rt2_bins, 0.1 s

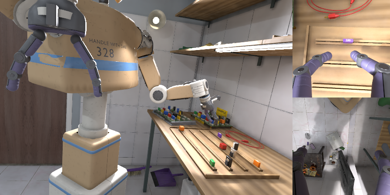R 241 -342 1140, 0 0 -100, 76 64 0, 126, tips 0 -74 146, 0 74 147. L 415 538 905, 37 35 -86, 68 -74 -1, 35, tips 0 26 146, 0 -26 146. Base. Camera 546 -554 1204, -47 86 -19, 86 49 11

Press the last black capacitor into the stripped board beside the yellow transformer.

0 128 128 128 128 128 128 0 128 128 128 128 128 128 144 117 127 129 127 126 185 128 128 128 128 128 128 128 128 128
